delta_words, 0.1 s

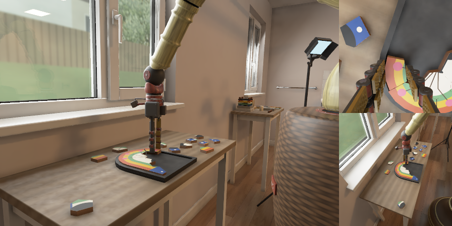R -58 248 876, 0 100 1, -16 1 -99, 38. Camera 289, 0 13 99, 100 -2 0

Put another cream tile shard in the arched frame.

R left 3 down 3 away 3 tipaway 0 close 6
